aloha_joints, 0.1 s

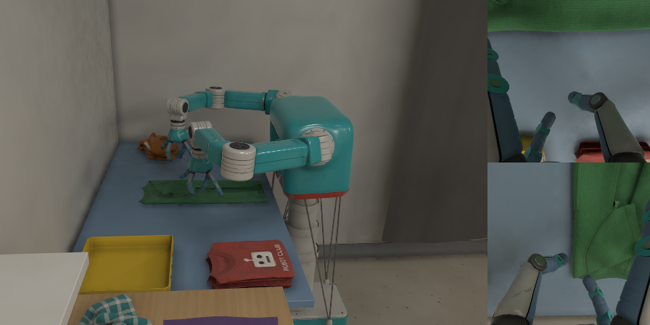R joints 88 36 -67 82 89 -95 18, 518 -105 116, 0 0 -100, 71 71 0, 33, tips 0 -10 123, 97 0 107, 0 37 123, -98 0 106. L joints 86 56 -71 112 -86 89 -61, 424 177 108, -1 0 -100, -71 -70 0, 30, tips 0 8 123, 99 0 106, 0 -35 124, -98 0 106. Torso joints 349. Base. Camera 419 1560 786, -10 -92 -38, -100 9 4
[1.494, 0.973, -1.239, 1.959, -1.495, 1.554, -1.065, 0.24, 0.000, 0.008, 0.123, 0.099, 0.000, 0.106, 0.000, -0.035, 0.124, -0.098, 0.000, 0.106, 1.535, 0.626, -1.166, 1.423, 1.553, -1.655, 0.315, 0.26, 0.000, -0.010, 0.123, 0.097, 0.000, 0.107, 0.000, 0.037, 0.123, -0.098, 0.000, 0.106, 0.349, 0.000, 0.000, 0.000]

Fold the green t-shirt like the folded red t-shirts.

[1.494, 0.973, -1.239, 1.958, -1.495, 1.554, -1.065, 0.24, 0.000, 0.008, 0.123, 0.100, 0.000, 0.104, 0.000, -0.034, 0.124, -0.098, 0.000, 0.106, 1.535, 0.626, -1.166, 1.423, 1.553, -1.655, 0.315, 0.24, 0.000, -0.008, 0.123, 0.098, 0.000, 0.106, 0.000, 0.035, 0.123, -0.098, 0.000, 0.106, 0.349, 0.000, 0.000, 0.000]
